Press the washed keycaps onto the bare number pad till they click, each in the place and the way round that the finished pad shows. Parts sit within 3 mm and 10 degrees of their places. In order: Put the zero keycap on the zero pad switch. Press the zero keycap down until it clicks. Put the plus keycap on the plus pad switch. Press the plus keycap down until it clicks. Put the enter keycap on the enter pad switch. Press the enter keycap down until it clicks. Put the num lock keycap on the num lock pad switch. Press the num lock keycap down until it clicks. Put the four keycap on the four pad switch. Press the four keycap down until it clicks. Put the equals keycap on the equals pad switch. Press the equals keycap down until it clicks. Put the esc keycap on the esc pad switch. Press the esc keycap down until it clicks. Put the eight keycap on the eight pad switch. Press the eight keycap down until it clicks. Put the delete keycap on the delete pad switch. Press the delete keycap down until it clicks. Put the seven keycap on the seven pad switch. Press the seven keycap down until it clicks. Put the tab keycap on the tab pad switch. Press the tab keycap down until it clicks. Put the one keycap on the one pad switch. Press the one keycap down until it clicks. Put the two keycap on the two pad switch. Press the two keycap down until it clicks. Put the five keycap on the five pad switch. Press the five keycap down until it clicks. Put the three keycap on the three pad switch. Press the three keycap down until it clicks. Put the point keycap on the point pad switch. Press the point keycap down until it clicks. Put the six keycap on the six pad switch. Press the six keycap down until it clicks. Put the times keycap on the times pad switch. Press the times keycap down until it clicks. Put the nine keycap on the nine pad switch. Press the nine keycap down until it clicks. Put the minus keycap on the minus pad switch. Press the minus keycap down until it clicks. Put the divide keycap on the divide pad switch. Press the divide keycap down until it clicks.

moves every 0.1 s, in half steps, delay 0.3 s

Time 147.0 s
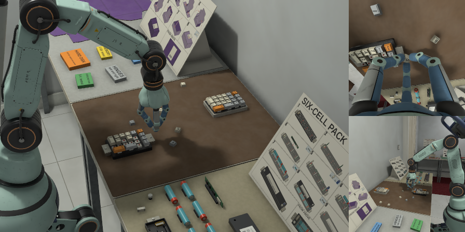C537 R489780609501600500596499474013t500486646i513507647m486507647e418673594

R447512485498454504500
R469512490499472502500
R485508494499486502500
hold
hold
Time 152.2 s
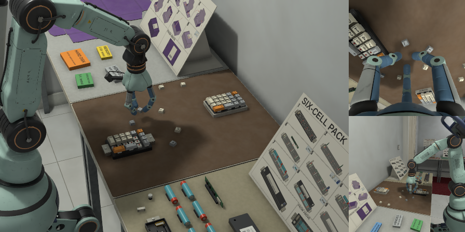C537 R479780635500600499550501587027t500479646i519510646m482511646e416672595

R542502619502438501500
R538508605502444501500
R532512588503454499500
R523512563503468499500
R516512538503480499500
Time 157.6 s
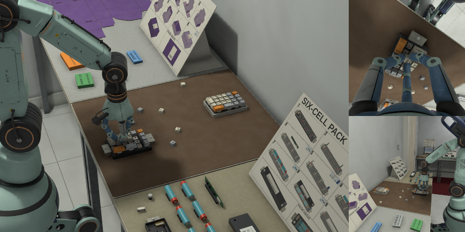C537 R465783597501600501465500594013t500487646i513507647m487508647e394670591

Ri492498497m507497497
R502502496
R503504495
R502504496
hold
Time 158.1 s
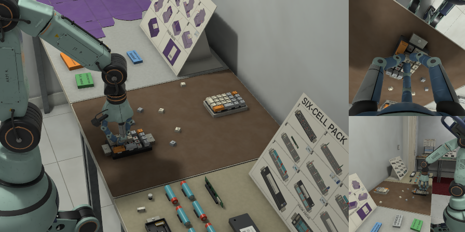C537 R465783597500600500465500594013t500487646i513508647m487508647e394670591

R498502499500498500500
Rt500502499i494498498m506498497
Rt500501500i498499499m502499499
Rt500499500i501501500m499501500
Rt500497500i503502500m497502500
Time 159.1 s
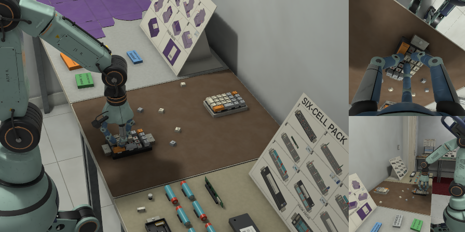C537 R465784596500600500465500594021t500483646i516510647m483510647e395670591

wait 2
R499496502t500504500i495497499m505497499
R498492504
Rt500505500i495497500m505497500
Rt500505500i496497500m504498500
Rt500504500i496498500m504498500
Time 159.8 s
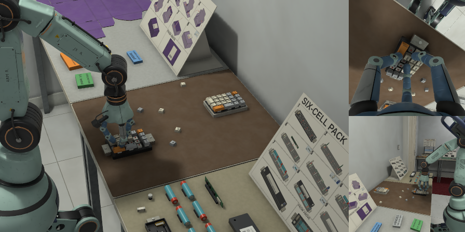C537 R465783596500600500465500593021t500481646i516509647m484509647e395670591

Rt500505500i495497500m504497500
Rt500505500i496497500m504497500
R500502500t500505500i496497500m504497500
R500506500t500505500i495497500m505497500
R500510500t500505500m505498500
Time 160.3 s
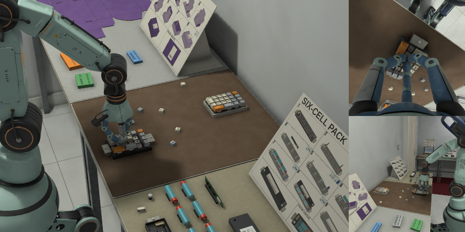C537 R465783596500600500465500594007t500489646i510506647m490506647e394670591

R500512500t500504498i494497497m506497497
R500514500t500505497i493496496m506497496
R500516500t500505497m507497496
Rm506497497
hold
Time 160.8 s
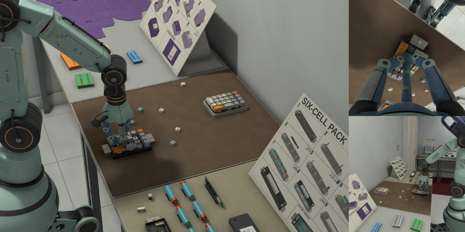C537 R465784596501600500465500594000t500492647i507503647m493504647e395670591

hold
R501500498
R504486502t500505498
R508478514500502500500t500500499i498499498m502499498
R515476531t500491500i507504500m494504500
R529484555500502500500t500486500i512508500m488507500
R542496573t500487500i512508500
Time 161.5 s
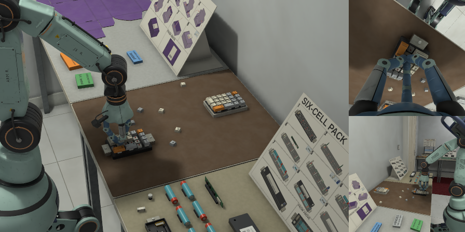C537 R465783597500600500465500594000t500493647i506504647m493504647e394670591

R551502587502504501500i508505500
R556500599
R557500604503504499500
R557500604501504498500
R557500604503504499500
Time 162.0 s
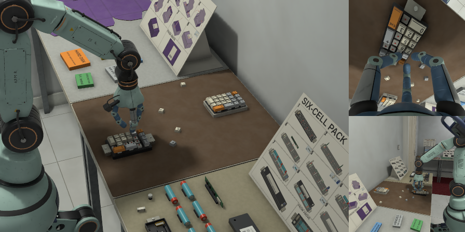C537 R474780613500600499467501594025t500479647i518511647m483510647e405670590

R557500604503504499500
R559502605503504499500
R559502605503504499500
R559500605503504499500
R559500605501504498500
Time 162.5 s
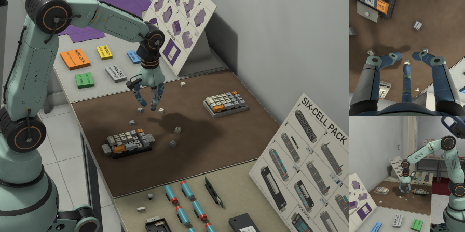C537 R490780641500600499470501596028t500478647i519511647m481511647e425676600

R558502602501504498500
R557502600503504499500
R551506589503504499500
R543512576503504499500
R530514553
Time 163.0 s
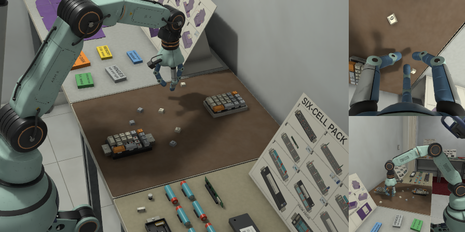C537 R505780671500600499474501597028t500478647i519511647m481511647e443689618

R519514533501502498500
R508508514
hold
R502500501
hold
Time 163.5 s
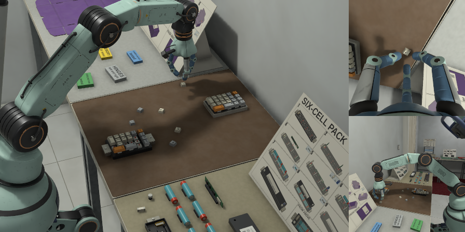C537 R515783688500600499477501597028t500478647i519511647m481511647e452705631

hold
R497512496500502500500
R498524492500504500500
R498530492500504500500
R497530496500504500500
R498526499
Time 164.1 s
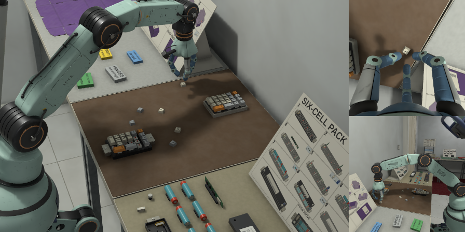C537 R516784689500600500478500598028t500478647i519511647m481511647e453705631

R500520500t500501500m501499500
R500512500t500504499i496497498m505497498
R500506500t500505500i496497500m505497500
Rt500505500m505498500
Rt500504501i498499501m503498501
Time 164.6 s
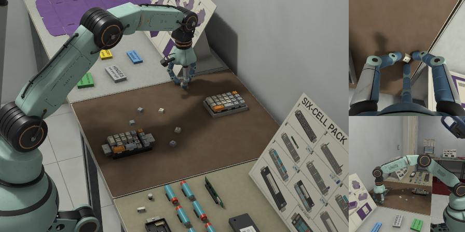C537 R515791688500600500481500598028t500478647i519511647m481511647e453706631

Rt500504500i496498500m504498500
Rt500505500i496498500m501500500
Rt500501499i499499499m502499499
Rt500504498i495497497m506496497
Ri494497497m508496496
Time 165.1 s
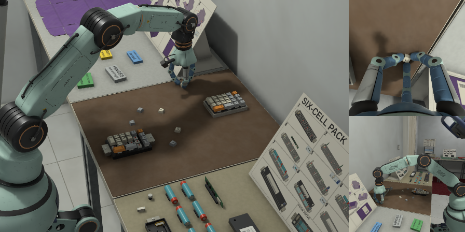C537 R515792688500600500481500598017t500484647i515509647m486508647e453706631

hold
Rm506497497
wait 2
R500488500
R499474497500502500500
R493460487500512500500
R483454473500526500500
R471458452500544500500
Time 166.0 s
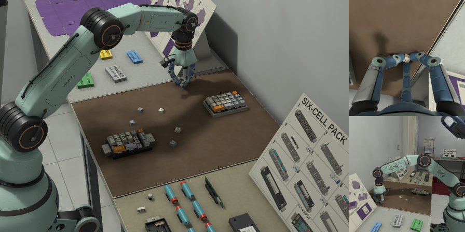C537 R515791688500600499481500598014t500486646i514508647m487507647e453706631

R462468436500560500500
R453482420500574500500
R447496410502582501500
R444500406502586501500
R444498406499588502500
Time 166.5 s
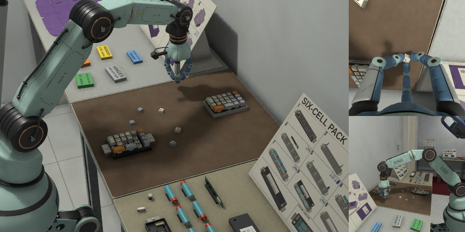C537 R509781678500600500513500599014t500486646i514508647m487507647e446694622

R445498409499588502500
R445500409499586502500
R444500406499588502500
R446500407500588500500
R446500407498588499500
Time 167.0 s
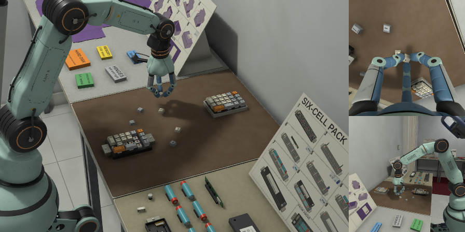C537 R494780653500600501581499558014t500486646i514508647m487507647e431679606

R446498407499586502500
R445498409499586502500
R445500409499586502500
R445500409499586502500
R447500410497586501500
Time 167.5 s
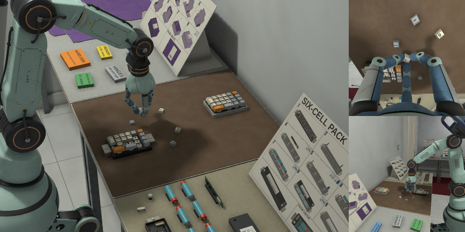C537 R479780626501600501598500478014t500486646i514508647m487507647e413671593

R454506421497576501500i494497497m506498497
R461512433497564501500
R472514451497544501500
R484512471499526502500
R492508485499514502500
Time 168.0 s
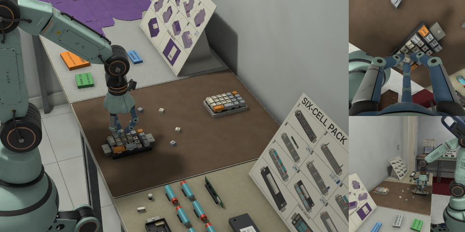C537 R465781602500600501552500415014t500486646i514508647m487507646e393669589

hold
hold
R502500501498498499500
hold
R500500500
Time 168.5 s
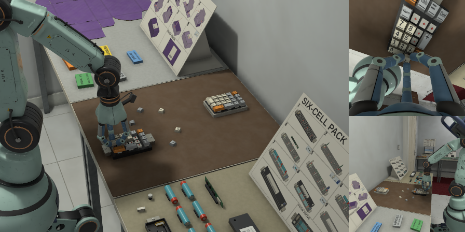C537 R460783594500600500529500404014t500486646i514508646m487507646e390670591

hold
R500502500
R501504503
R501504503
Ri495498498m504499499
R500502500t500501499i498499499m501500499
